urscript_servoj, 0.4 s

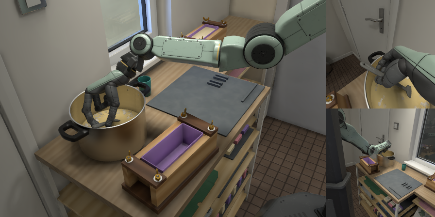R joints 30 42 49 40 -60 -9, 798 -229 138, 19 53 -82, 94 -34 -1, 21, tips 18 34 148, 31 73 150, 8 75 149, -13 51 67. Torso joints 682. Base. Camera 757 498 703, -17 -78 -60, -97 24 -4
servoj([0.5298, 0.7339, 0.8487, 0.6902, -1.0484, -0.1580])
rq_move(209)
set_thumb([0.018, 0.034, 0.148])
set_index([0.031, 0.073, 0.150])
set_middle([0.008, 0.075, 0.149])
set_ring([-0.013, 0.051, 0.067])
set_torso([0.682])
set_base([0.000, 0.000, 0.0000])

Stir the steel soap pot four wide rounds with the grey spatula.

rq_move(175)
set_thumb([0.019, 0.028, 0.149])
set_index([0.031, 0.083, 0.150])
set_middle([0.008, 0.084, 0.149])
set_ring([-0.013, 0.049, 0.079])
set_base([0.000, 0.000, -0.0004])
